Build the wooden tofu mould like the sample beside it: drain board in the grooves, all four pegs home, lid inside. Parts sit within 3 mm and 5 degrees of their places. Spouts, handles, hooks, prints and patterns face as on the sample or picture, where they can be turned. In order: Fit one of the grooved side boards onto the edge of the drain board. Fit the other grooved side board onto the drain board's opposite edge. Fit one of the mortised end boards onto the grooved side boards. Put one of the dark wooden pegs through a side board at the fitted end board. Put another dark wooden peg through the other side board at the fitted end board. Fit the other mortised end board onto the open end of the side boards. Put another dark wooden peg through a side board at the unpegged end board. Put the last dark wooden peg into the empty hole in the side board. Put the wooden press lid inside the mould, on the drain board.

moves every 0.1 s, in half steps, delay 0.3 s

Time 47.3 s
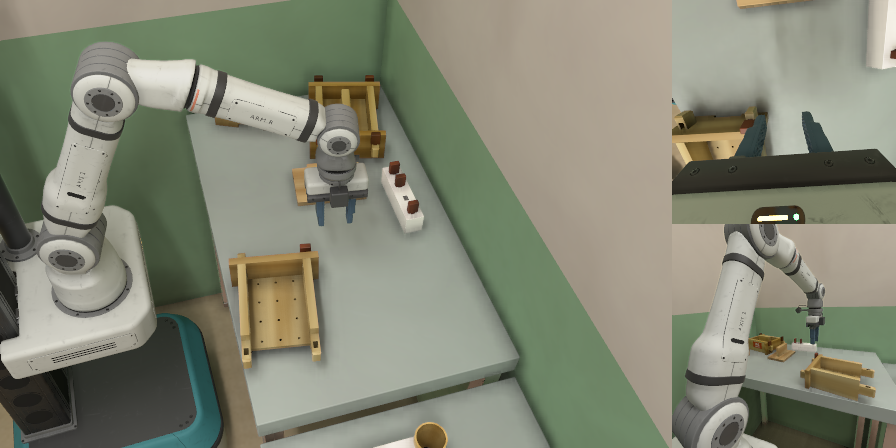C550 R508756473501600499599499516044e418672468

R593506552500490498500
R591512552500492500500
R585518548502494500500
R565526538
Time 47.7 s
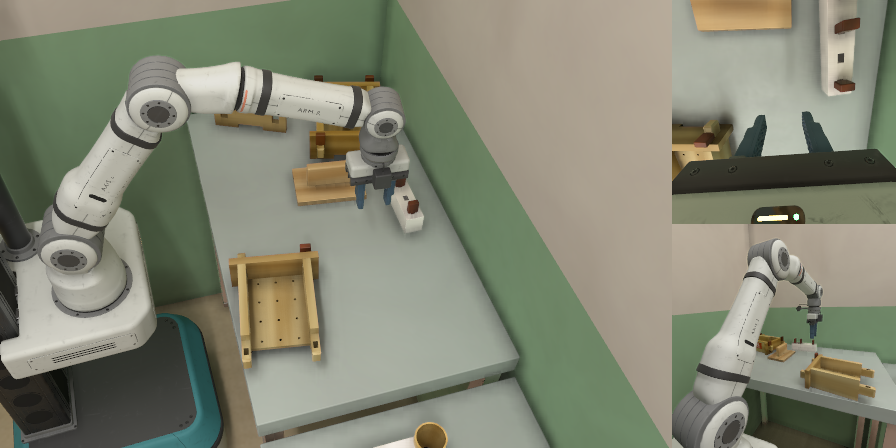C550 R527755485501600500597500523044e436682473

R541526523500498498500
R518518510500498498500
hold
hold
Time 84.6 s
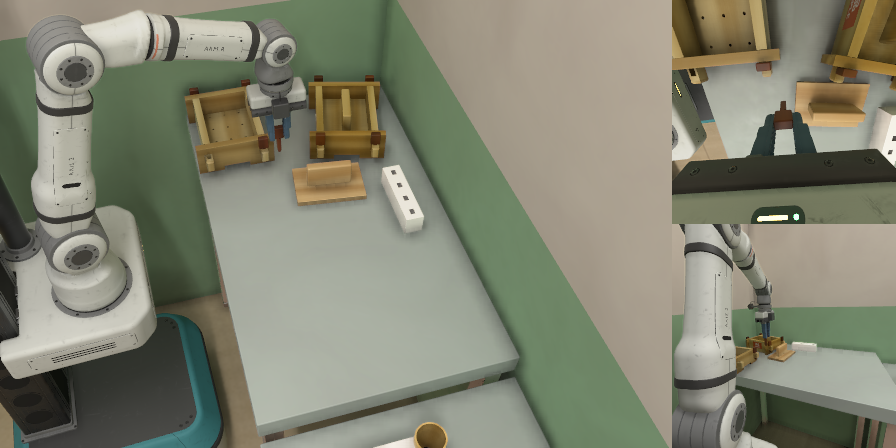C550 R473750525501600501596498528020e399667478

R388506507
R410510506
R436512504
R468510503
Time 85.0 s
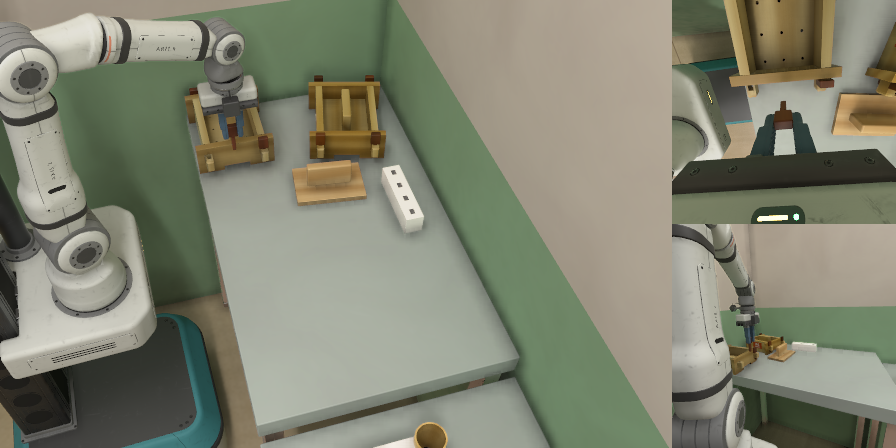C550 R449751526501600500596499528020e383664469

R488502502
hold
hold
hold
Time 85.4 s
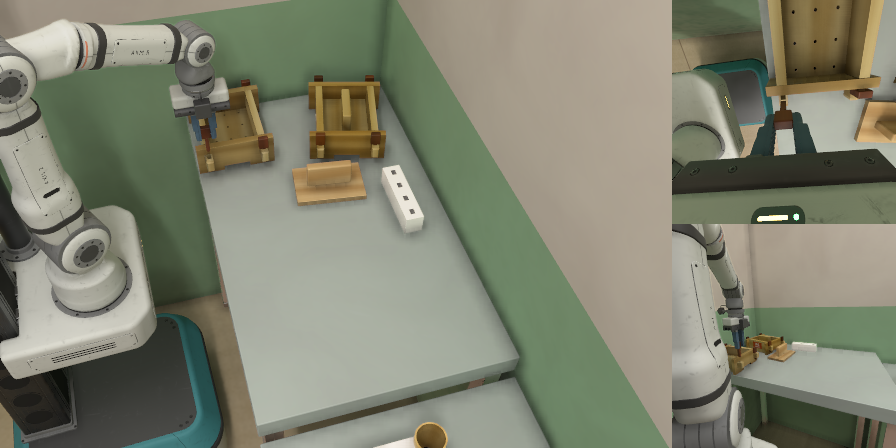C550 R438753527501600501596499528020e376664463

R500518502504500500500
R500534502508502502500
R500534502
R500524500
R500522502
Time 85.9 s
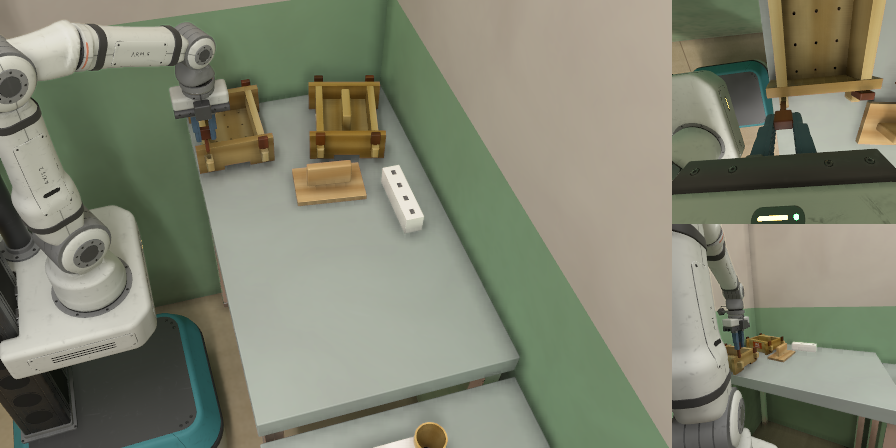C550 R438756527500600502596499528020e377664463

R500526500
R500530500
R500534498
R500538498
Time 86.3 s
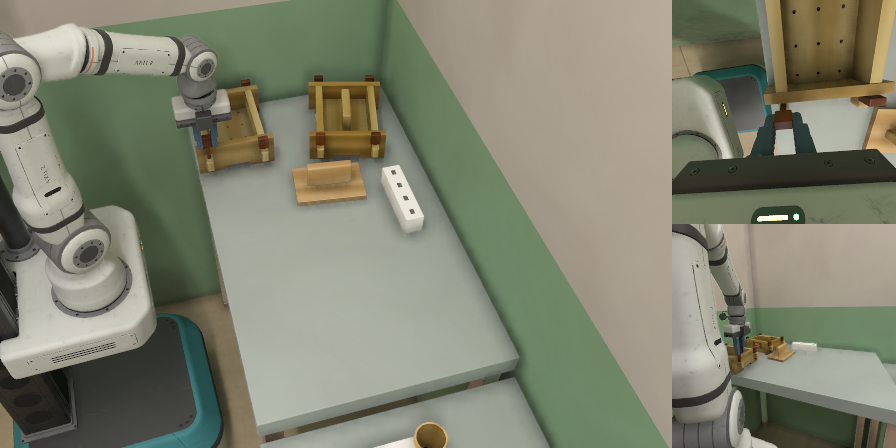C550 R438761527500600504596499527020e378664465

R500540498
R500538498
R500536500
R500526500
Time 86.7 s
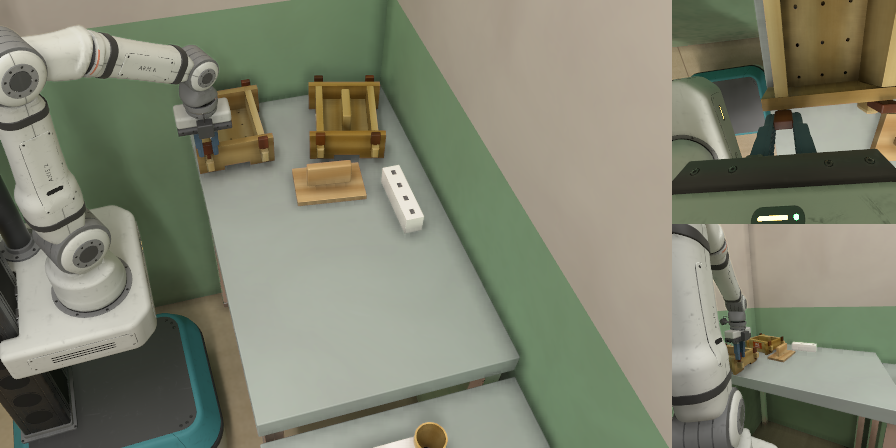C550 R438767527500600505596499527020e380664467

hold
hold
R498512502496500498500
R498502504492500498511
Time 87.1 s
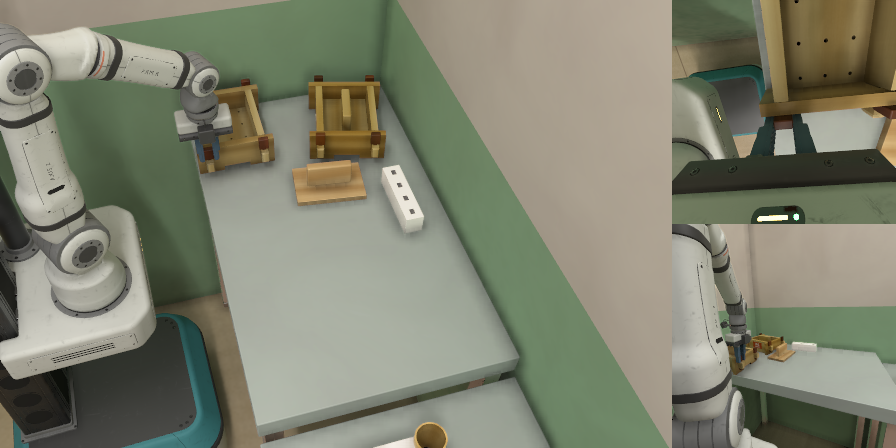C550 R438769527500600505596499527020e381664468

R498500504
hold
hold
hold
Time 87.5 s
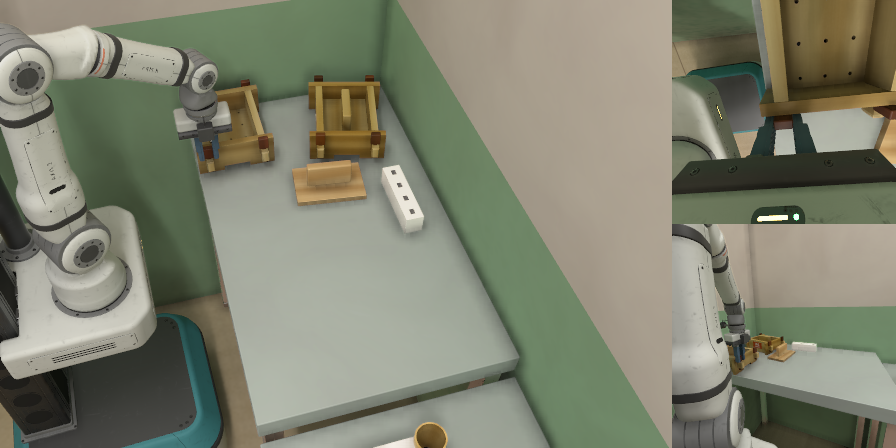C550 R437769528501600501596499527020e381664468

hold
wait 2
R502478500500498500517
R506456500500496500500
R520444499500486500500
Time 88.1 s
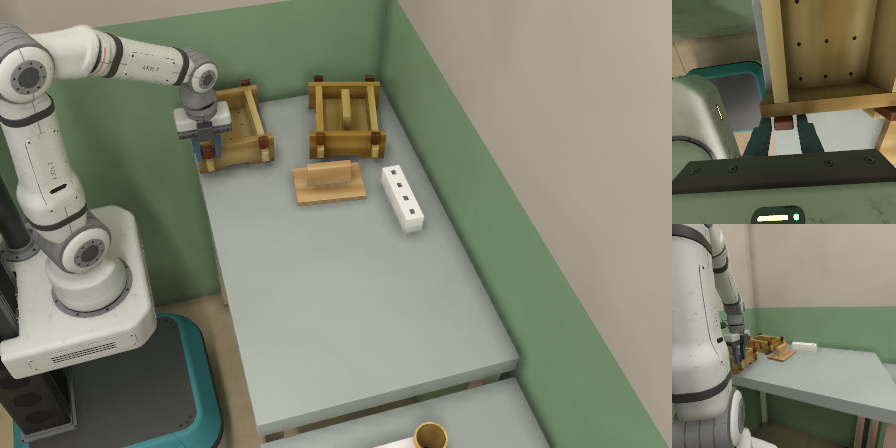C550 R437769528501600501596499527031e382664469

R538448497500476500500
R552460495500466500500
R558472495500462500500
R560482494498460500500
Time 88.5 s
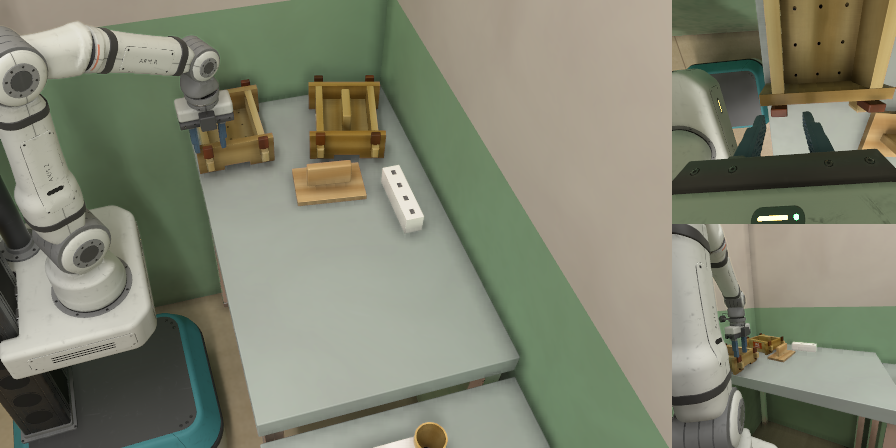C550 R440761528501600501594499534048e380664467

R562488494498460500500
R562492494500460500500
R564494496500460498500
R564494496500460498500
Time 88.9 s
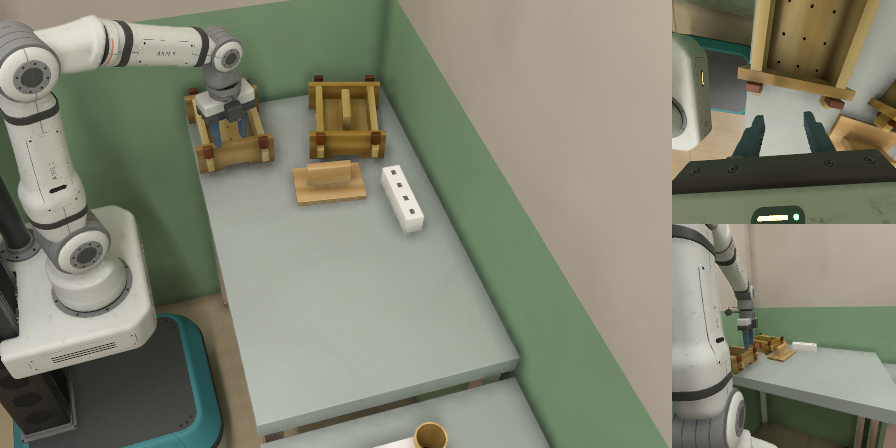C550 R452755526500600501582500558048e384664470

R562496494500460500500
R562500494500460500500
R564502494500460498500
R564500494500460498500
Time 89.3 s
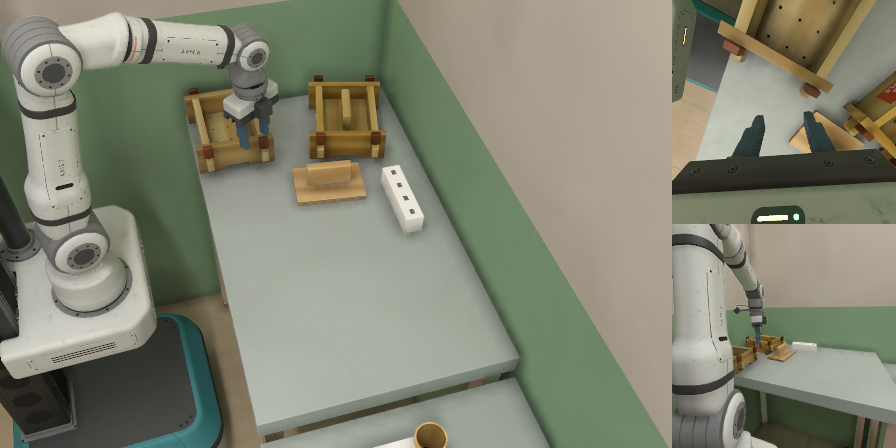C550 R465754526500600501562499578048e391665475

R564502494500460500500
R562504496498460500500
R562506496498462498500
R562506494500462498500
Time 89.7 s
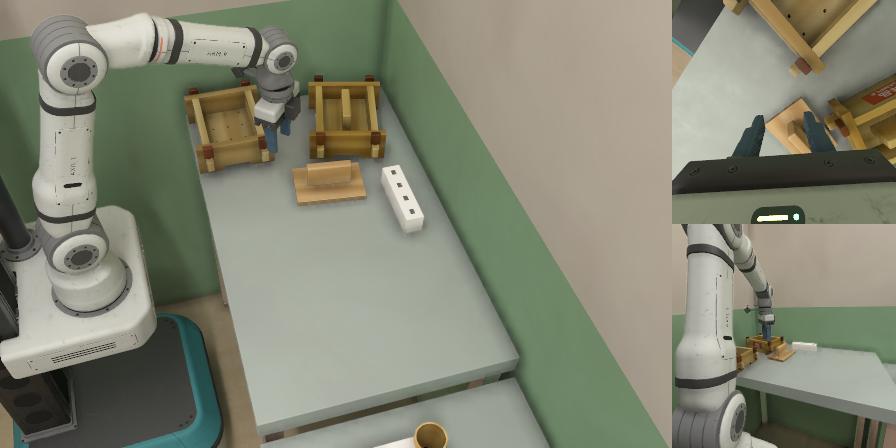C550 R478754524500600501538499593048e400667478

R562510494500460500500
R562516494500460500500
R558522495500462500500
R546532495500470498500
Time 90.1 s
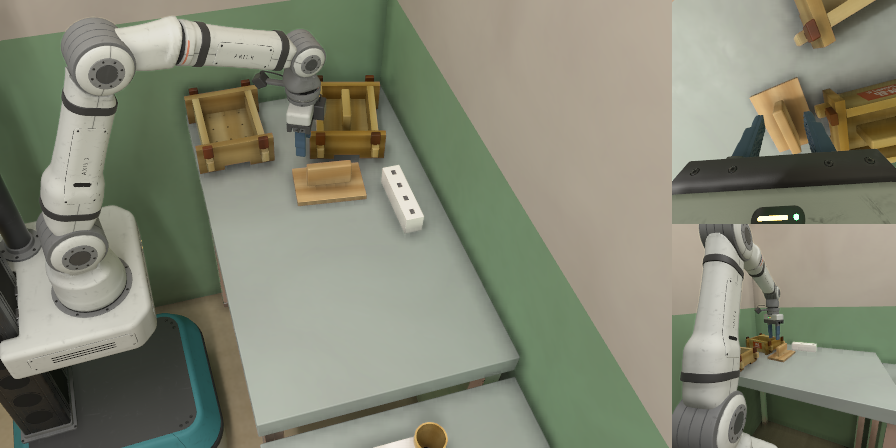C550 R491755523500600500511500599048e410671482

R532538497500480498500
R516526498500490498500
hold
R500500500500500500500
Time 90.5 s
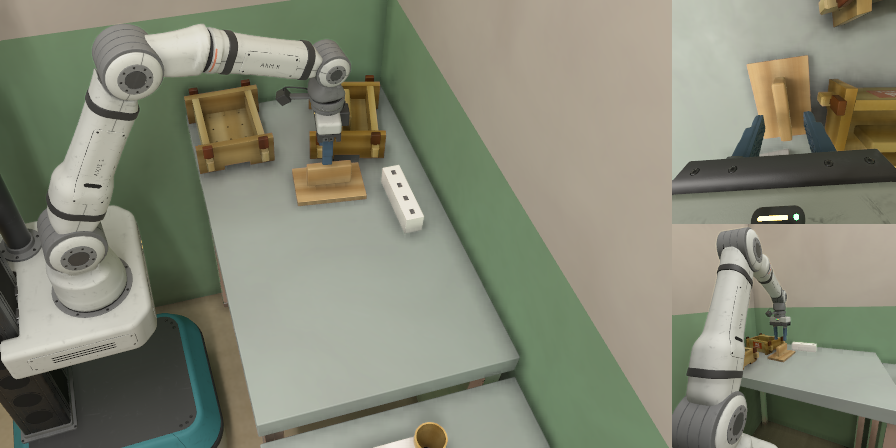C550 R502760522500600500486500599048e420675485

hold
R500502500
R500514500
R500532500
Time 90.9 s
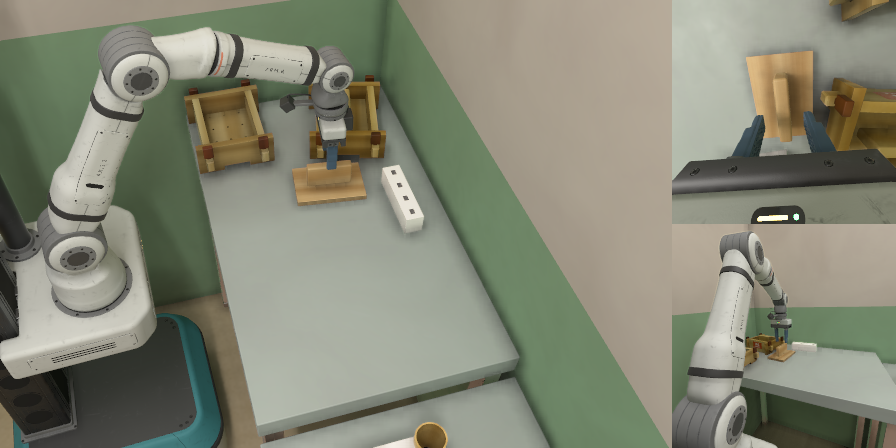C550 R503763522501600500483500599048e422676485

R500546500
R498550500500500500483
R500542500
R500532500
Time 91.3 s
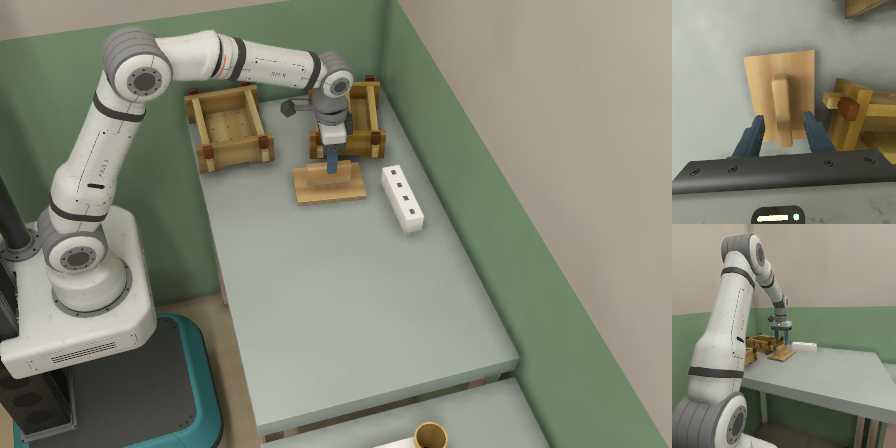C550 R503767522500600500484500599048e423677486

R500516498
hold
hold
R500498500500500500469
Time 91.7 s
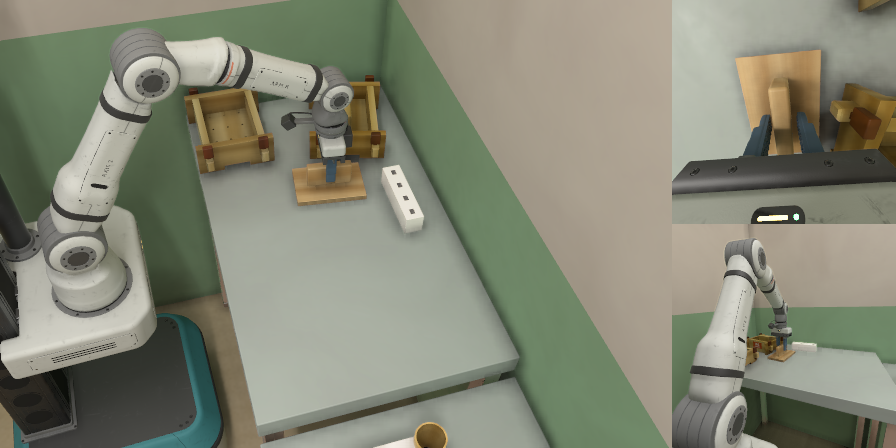C550 R503775522500600500484500599031e426678487

hold
hold
hold
hold
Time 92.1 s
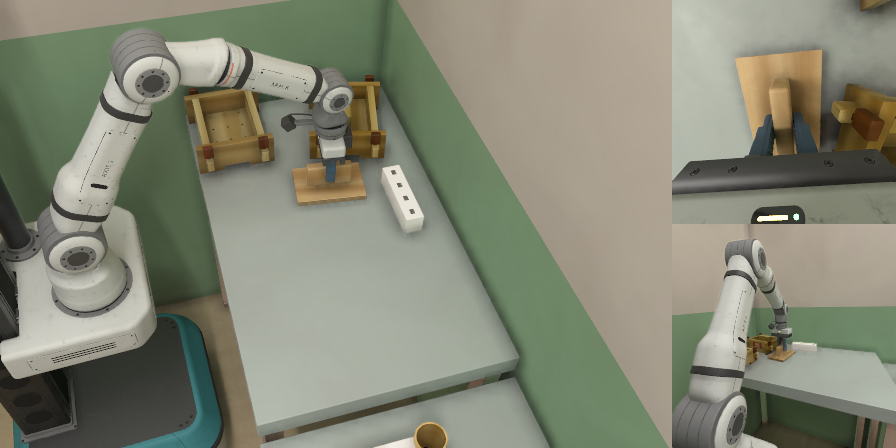C550 R503775522501600500484500599020e426678487

hold
R498476500
R498448500
R500414502500498500500
R500396502500492500500
R498392502500480500500
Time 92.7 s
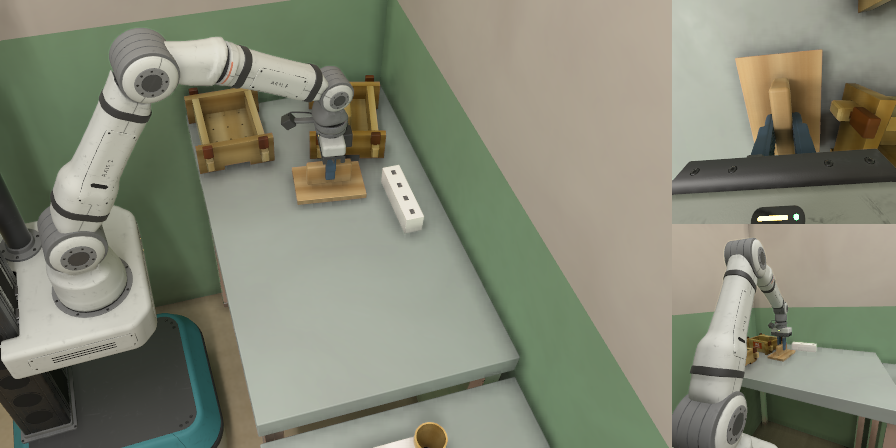C550 R503773522500600500484500599019e426678487

R494400502500468500500
R494412504500462500500
R494418504500460500500
R490418506500460500500
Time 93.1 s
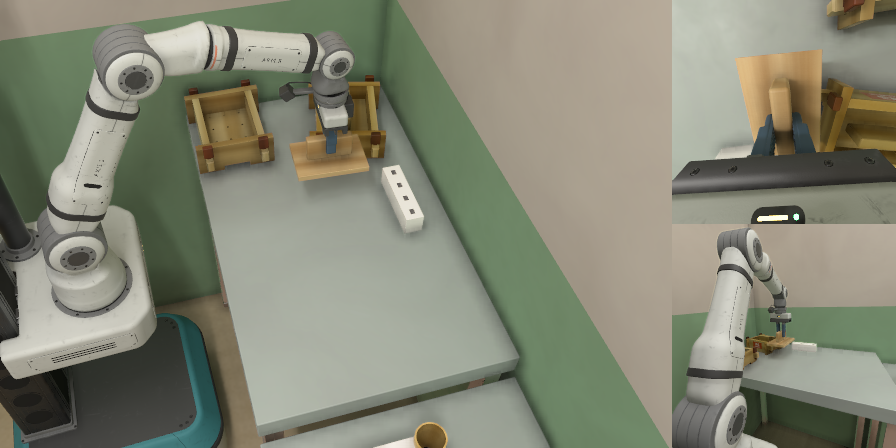C550 R503752522501600500474500597019e420675485

R486420508500462500500
R480434513500464500500
R472452519500466500500
R455474529500466500500
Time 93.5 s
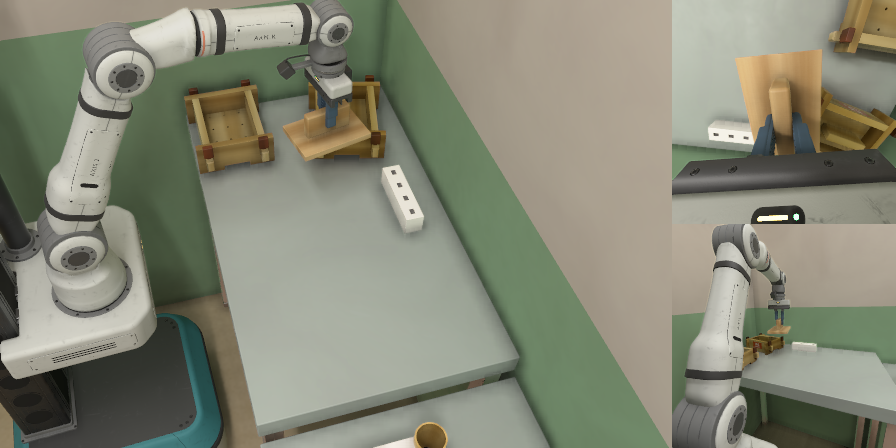C550 R501735523501600500448500586019e417673483

R441488537500466500500
R433498542500462500500
R431500542500460500500
R429500542500460502500
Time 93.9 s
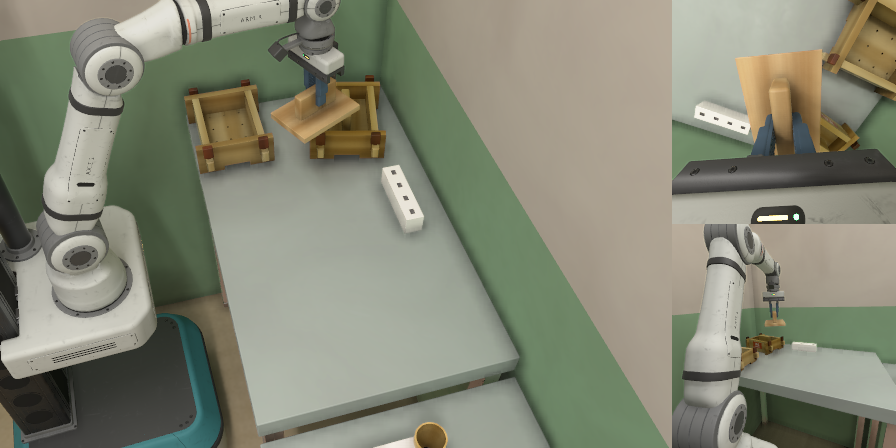C550 R493727528501600500429501570019e413672483

R429498542500462502500
R431498544500460500500
R431500544500460500500
R431504544502460500500
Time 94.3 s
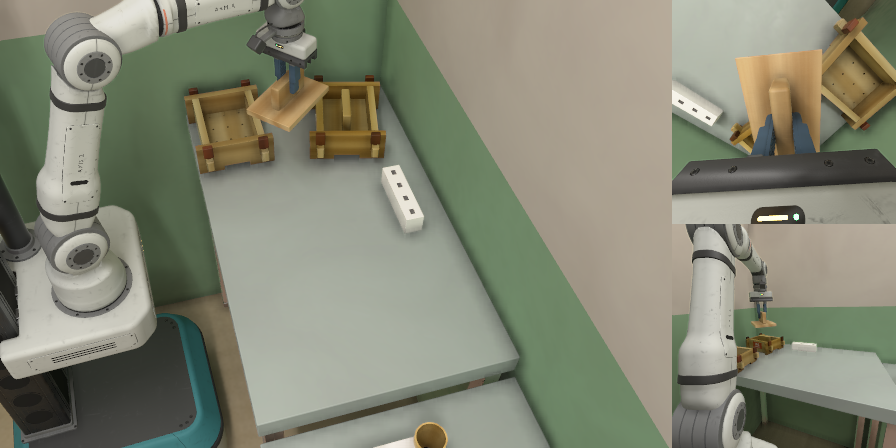C550 R479727536501600500412501548019e404669483

R431510542502460502500
R431516540500460502500
R433522540500460500500
R437534538500460500500
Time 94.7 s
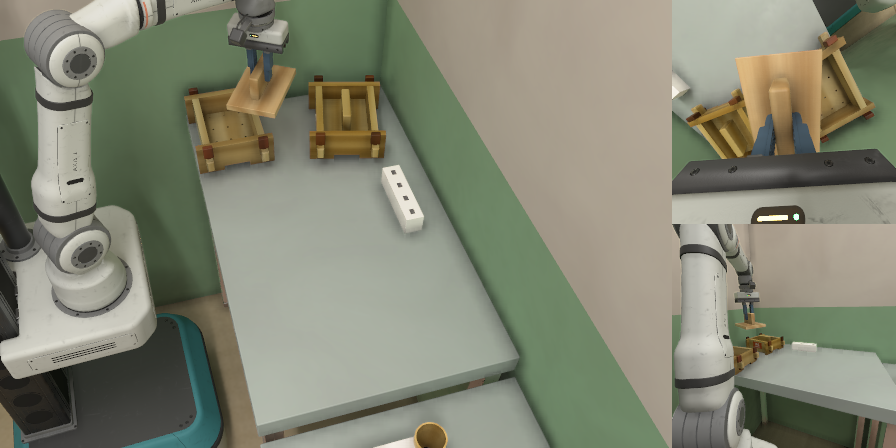C550 R465728545501600500402501521019e397667482

R443544535500462500500
R451560531500464502500
R461574525500466502500
R476574515502478500500
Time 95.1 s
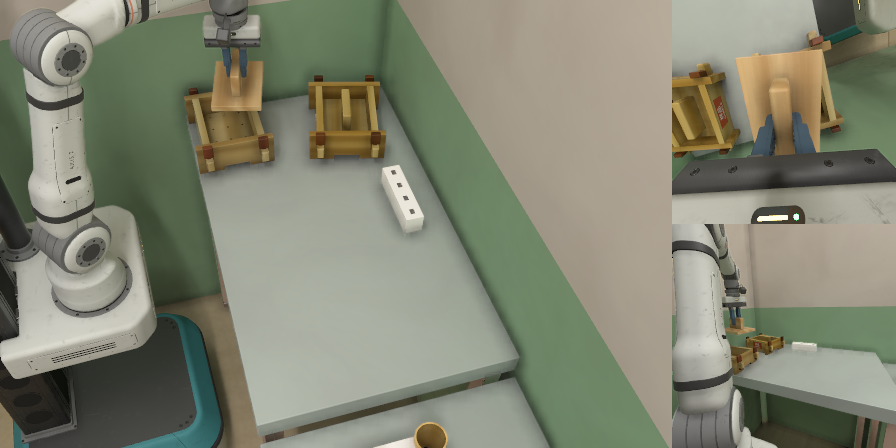C550 R452733553501600500400501492019e393667482

R488560506502490500500
R496534500
hold
hold
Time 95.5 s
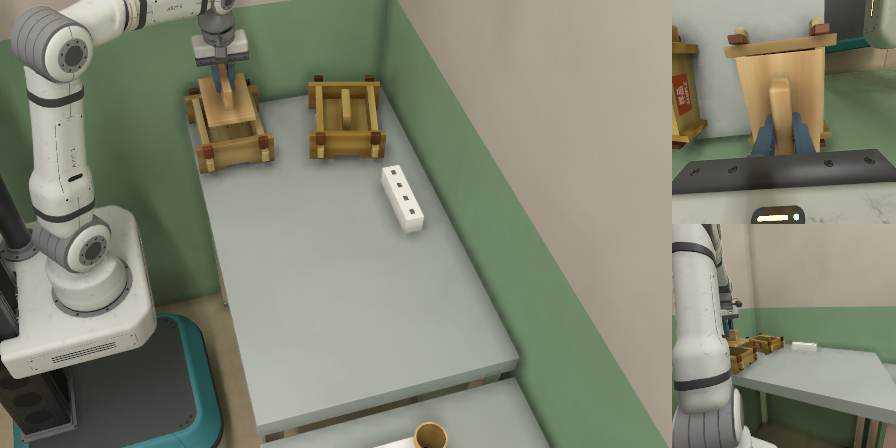C550 R445748558501600500404501473019e392667484

hold
R500498500
R500502500
R500516500
R500530500
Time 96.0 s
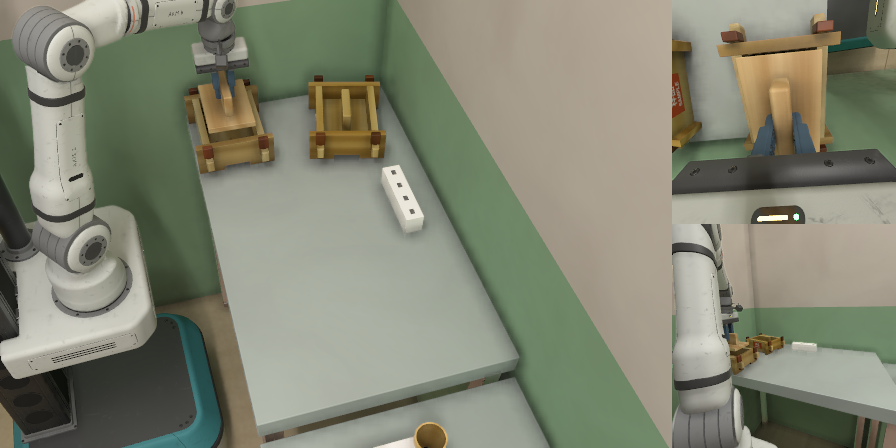C550 R445751558500600500404500472019e393667485

R500534500
R500530498
R500528498500500498500
R500532498
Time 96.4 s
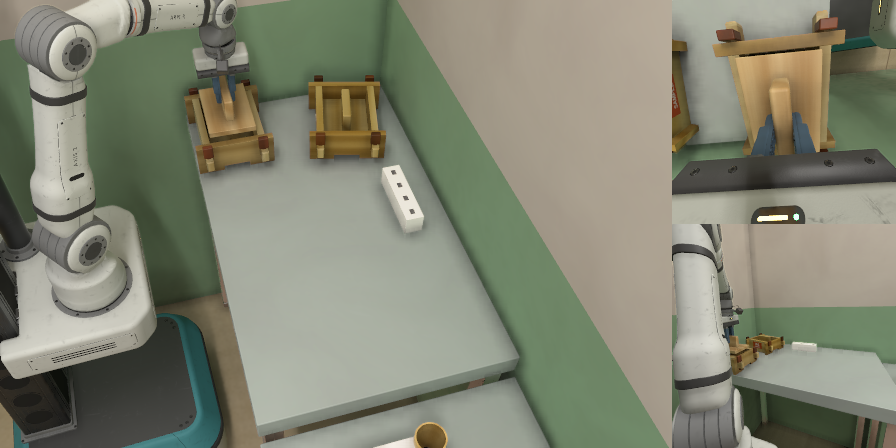C550 R445755558500600500404500472019e393667486

R498536500
R500540500
R500538500
R500530500
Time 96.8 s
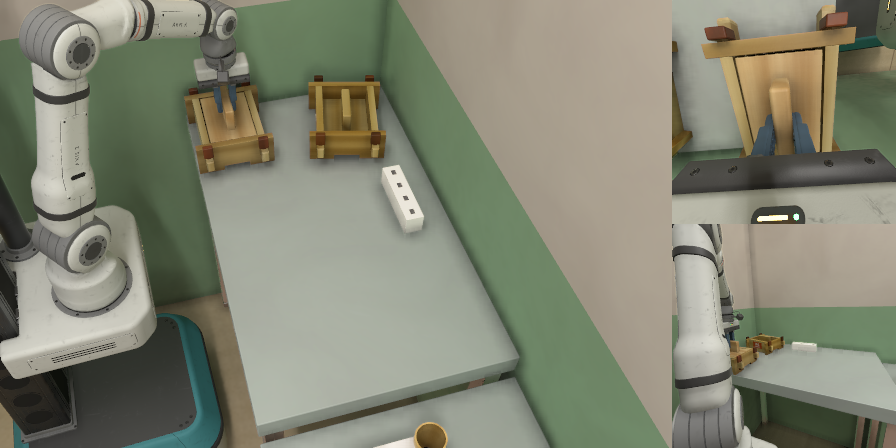C550 R445762558501600500404501472019e394668487

R500522500
R500514500
R500508500
hold
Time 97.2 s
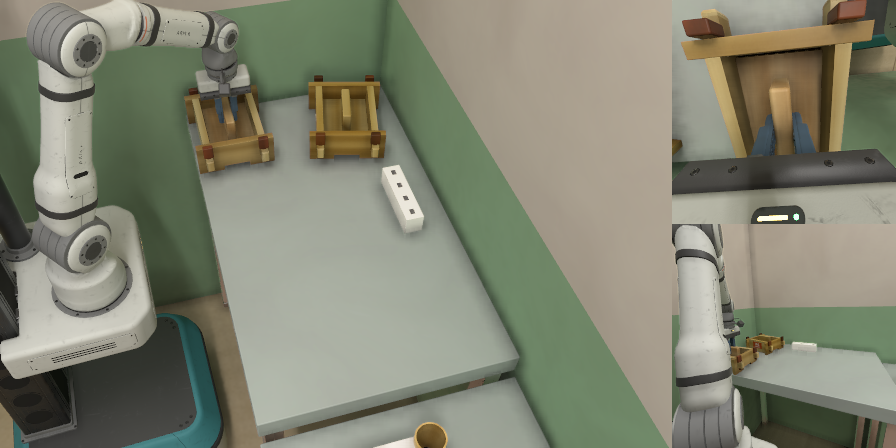C550 R445769558501600500404501472019e396669490

hold
R500500500
hold
hold
hold
R500498500
hold
hold
hold
R500500500500500500510
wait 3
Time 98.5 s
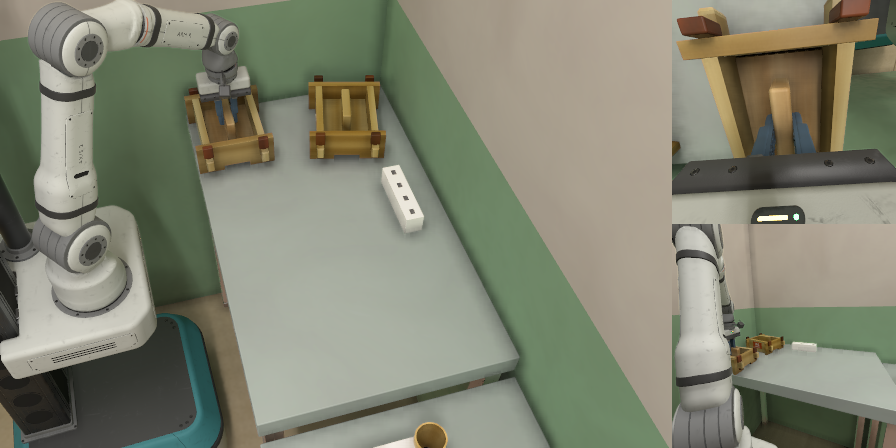C550 R445770558501600500404501472019e397669490

hold
hold
R500486500500500500519
R500468500
R500440500
